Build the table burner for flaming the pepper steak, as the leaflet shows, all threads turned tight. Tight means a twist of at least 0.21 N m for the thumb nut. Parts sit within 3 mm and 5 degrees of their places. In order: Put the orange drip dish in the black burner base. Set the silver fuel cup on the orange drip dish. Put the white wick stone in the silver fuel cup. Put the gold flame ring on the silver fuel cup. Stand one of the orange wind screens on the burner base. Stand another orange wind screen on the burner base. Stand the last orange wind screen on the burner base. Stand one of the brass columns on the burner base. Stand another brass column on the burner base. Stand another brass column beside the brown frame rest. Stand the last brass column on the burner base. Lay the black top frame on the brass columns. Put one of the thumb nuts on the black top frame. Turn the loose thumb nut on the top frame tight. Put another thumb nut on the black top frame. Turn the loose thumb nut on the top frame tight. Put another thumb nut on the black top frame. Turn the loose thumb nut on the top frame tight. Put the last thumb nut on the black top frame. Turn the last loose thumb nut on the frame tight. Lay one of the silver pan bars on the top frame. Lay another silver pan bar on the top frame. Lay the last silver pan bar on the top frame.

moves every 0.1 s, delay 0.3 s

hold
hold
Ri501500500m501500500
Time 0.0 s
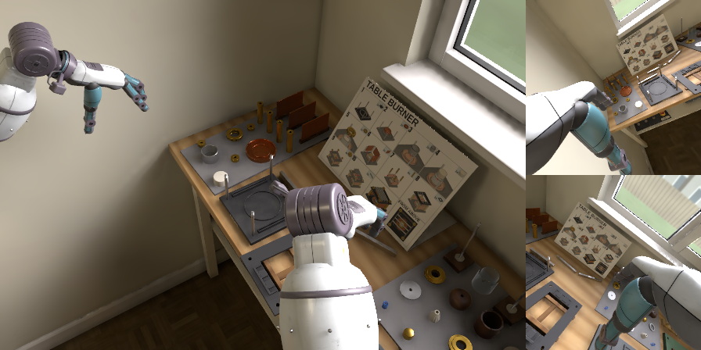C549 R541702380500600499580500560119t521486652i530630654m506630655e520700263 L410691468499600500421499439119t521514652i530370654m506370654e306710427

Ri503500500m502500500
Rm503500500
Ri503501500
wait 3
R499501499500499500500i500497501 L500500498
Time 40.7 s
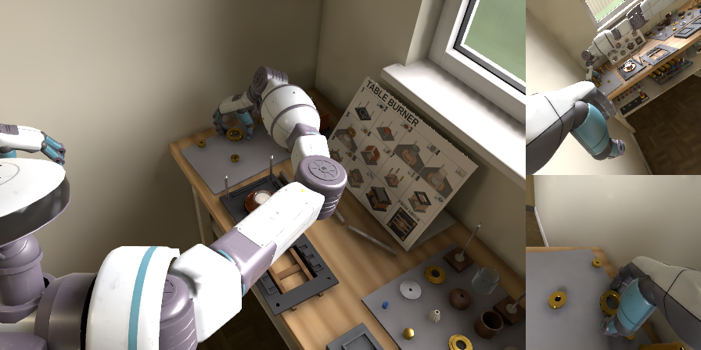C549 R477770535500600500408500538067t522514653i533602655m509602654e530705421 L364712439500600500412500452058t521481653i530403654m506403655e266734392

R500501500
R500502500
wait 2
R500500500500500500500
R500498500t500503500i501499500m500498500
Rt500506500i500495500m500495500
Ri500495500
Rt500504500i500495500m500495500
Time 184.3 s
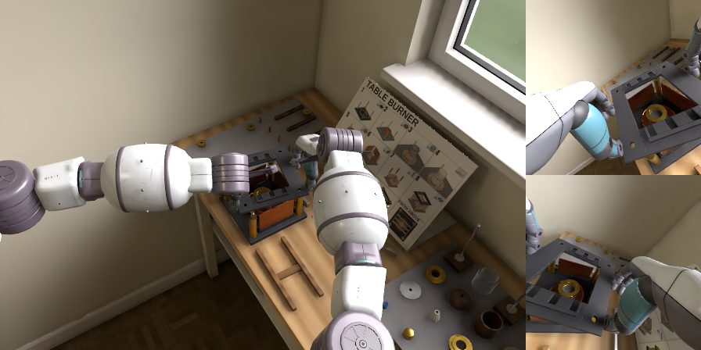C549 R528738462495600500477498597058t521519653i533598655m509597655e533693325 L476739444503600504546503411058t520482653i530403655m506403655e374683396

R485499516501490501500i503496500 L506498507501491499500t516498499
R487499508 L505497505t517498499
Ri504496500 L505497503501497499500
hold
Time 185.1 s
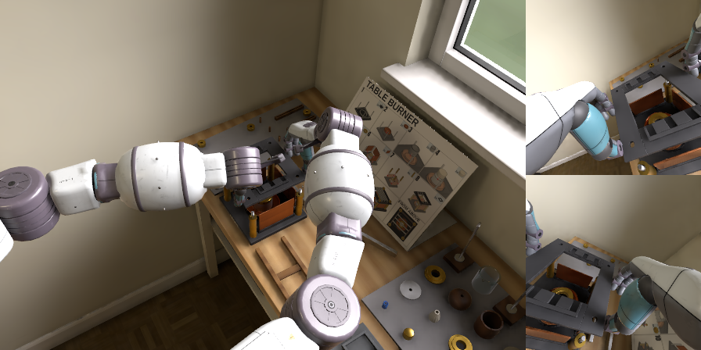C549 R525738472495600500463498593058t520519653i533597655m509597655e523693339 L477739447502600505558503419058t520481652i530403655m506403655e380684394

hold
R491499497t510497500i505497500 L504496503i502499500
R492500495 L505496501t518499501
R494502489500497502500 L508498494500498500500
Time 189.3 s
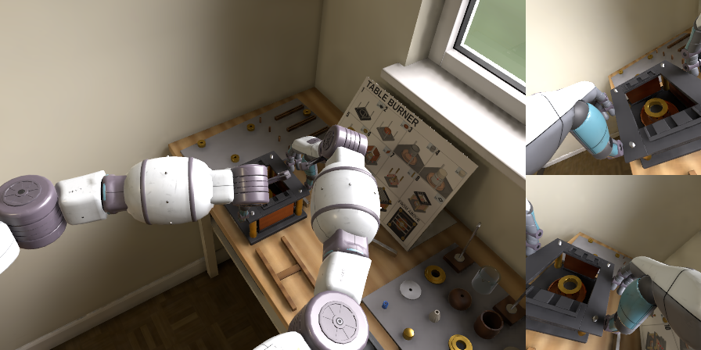C549 R527747466492600500462497592058t521519653i534597655m509597655e526697334 L479747440499600504559504420058t521481653i530403654m506403655e384688391

hold
Ri503496499 Li503499501
Lt516497499
R491501497 L504498503
R491504497 L504501503
R490506497 L504503504t516498500
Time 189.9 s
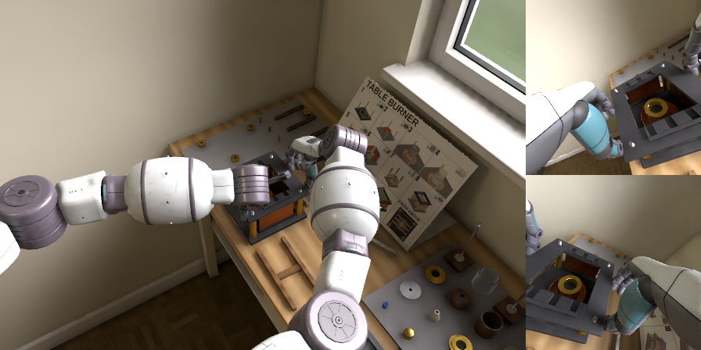C549 R527747467493600500461497592058t521519653i533597655m509597655e526697334 L479747440500600504560503420058t521481653i530403655m506403655e383688391

Rt509497501 Li502500500
R491502498
Lt516498500
Ri504497500
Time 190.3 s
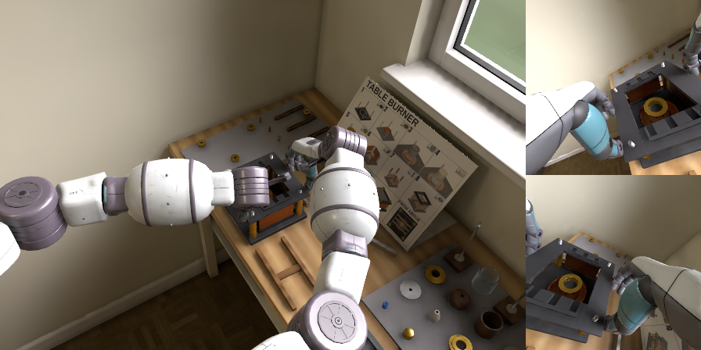C549 R527748466493600500461498592058t521519653i533597654m509597655e526698334 L479748440500600504560504420058t521481653i530403655m506403655e384689391

L504499503
R494501499 L501499501i502499500
R498500502 L497498499
R501495504 L494493498t515498500
R503488504 L493486497t512498500i501500499
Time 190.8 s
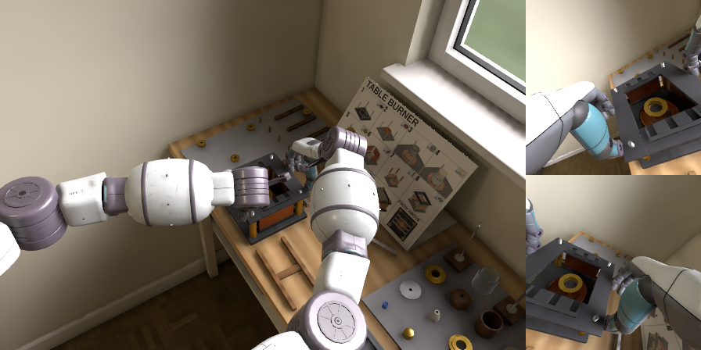C549 R527748466493600500461497592058t521519653i533597655m509597655e526698334 L479748440500600505560504420058t521481653i530403655m506403655e383689391

R505481503t504499500 L495479497t508498500i499500500
R504478502t502500500i501500500 L496477497i498500500e497480503
R504479499500503500500t497502500i498502500 L493478497500501500500t497501500i498500500e491473506
R504483496500507500500t494501500i497498500m500499500 L487480495500505500500t489501500e481475510
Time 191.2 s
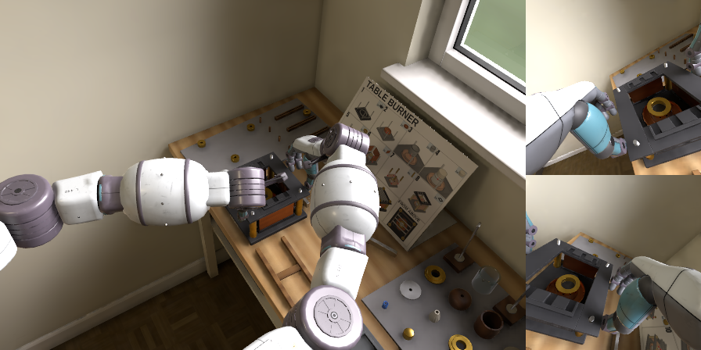C549 R528746468492600499460497592059t527516654i537594654m509597655e524696337 L477745439500600505560504420057t532480653i532403654m506403655e380687393

R506489492499513499500t494505500i497494500m500495500 L476485491499511501500t488501500e464485516
R508491489499517499500t496507499i498495500m500492499 L465487486499516501500t491501500e448489520
R509495486499520499500t498510499i499495500m500495499 L457491483499518501500e439492520
R509495486500521500500t499505500i500496500m500495500 L456490482499519500500e436491517
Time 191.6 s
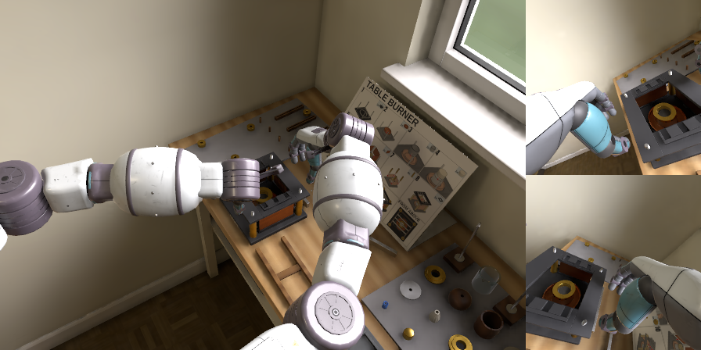C549 R530738468492600500466497594057t524517654i535594654m509597655e527693334 L474737437501600505556504418057t527480653i530403654m506403655e372678397

R509496486500521500500t500504500m500496500 L456491482499520500500e435491514
R509498486499520500500t500503500i500498500e514491478 L456492482499520501500
R510497487499520499500t500502500m500499500e511491482 L456492483499520501500
R509496488499521499500t500508498i499496499m500497499e509490483 L456490483499520501500
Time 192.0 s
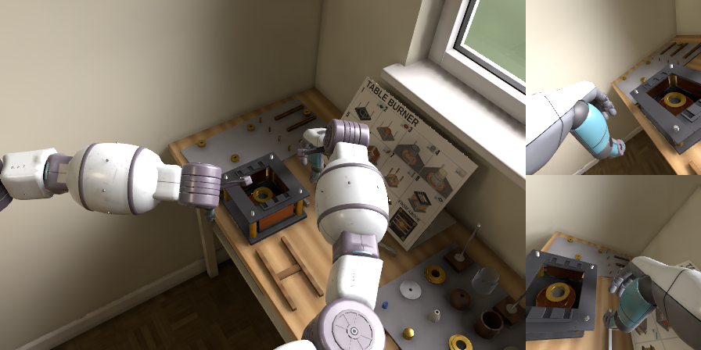C549 R533736462493600501493499600042t521526653i534587654m509589654e534691323 L457733431501600505534504406058t522481653i530403654m506403655e348675404

R509498487499521499500t500501500i499500500m500499500e507495486 L456491483498520501500
R509497486499521499500t500503500i500499500m500499500e507494487 L456492482498520501500
R509496487499520499500t500497501i500502501m500501501 L456491483499520501500
R509498487499520499500t500499500 L456492482499520501500
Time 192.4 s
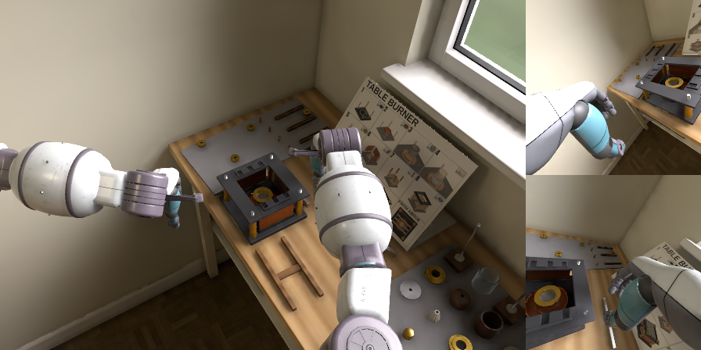C549 R537735457494600501522500598033t522531652i533584654m509586654e538688316 L440729423502600505507504400058t522481653i530403654m506403655e323671406

R509496487499521499500t500499500i500501500 L457490483499520501500
R509497487499521500500 L457491483499520501500e437497483
R509497487498521499500 L456491483499520500500e436495478
R510497487498520499500 L456491483499520500500
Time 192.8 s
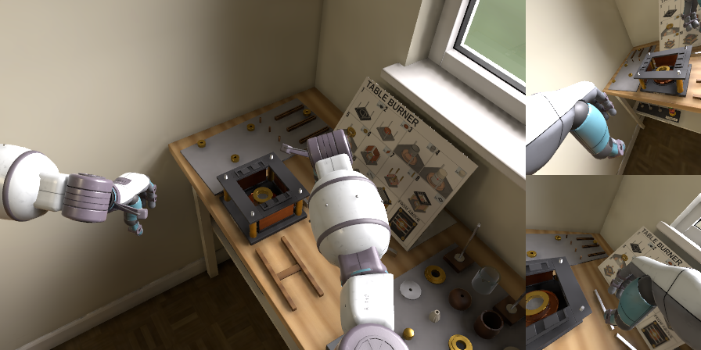C549 R541734452496600502548500588036t521530653i533586655m509586655e540686313 L423726416501600503479504402058t522481653i530403654m506403655e298670402

R509497487498520499500 L456491482499520501500
R509499486499521499500 L456492483499520501500
R509498487499521499500 L457491483499520501500
R510497487498521499500 L457491483498520500500
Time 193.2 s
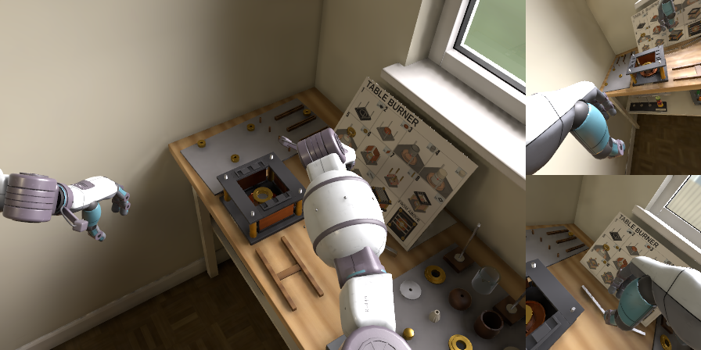C549 R545732446497600502571501570036t521530653i533586654m509587655e540685312 L405722409501600503453503412058t522481653i530403654m506403655e273669393

R509497487498520499500 L457491483499520500500e447499459
R508497487498520499500 L456491483499520500500
R507499489498517499500e497496508 L456491483499520501500
R506498493498512499500 L457490483499520501500
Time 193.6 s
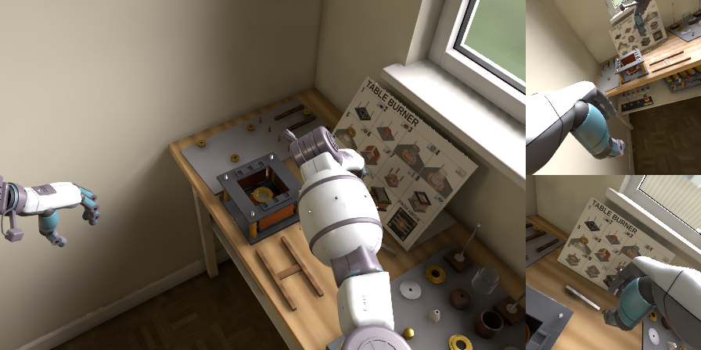C549 R549731441499600501589501546036t521530653i533586654m509587655e540685313 L388719402501600501431502428058t522481653i530403654m506403655e251670378

R503499496499507500500 L457491484499519501500
L458492484499519500500
L465493487499516500500
L475494491499512501500
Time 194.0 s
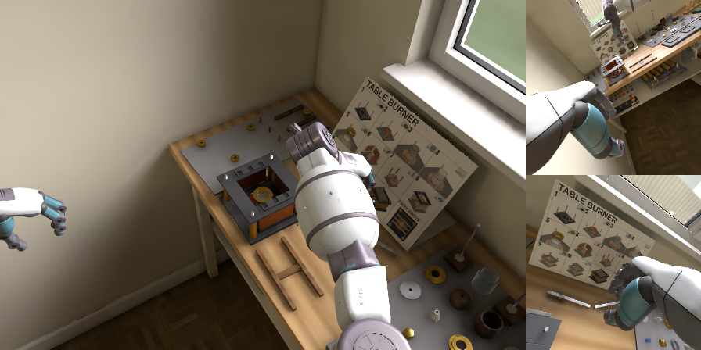C549 R552730437500600500596500527036t521530653i533586654m509587655e539684315 L371715395500600501414501449058t521481653i530403654m506403655e233671360

L486497496499507501500
L495499499
hold
hold
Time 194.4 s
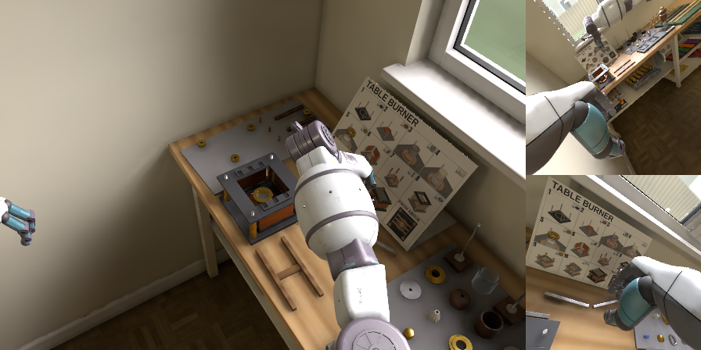C549 R551730437500600500597500525036t521530653i533586654m509587655e539684315 L358713390500600501405501468058t521481653i530403654m506403655e225673349

R500500500
B501499501
B505496505
B513490512
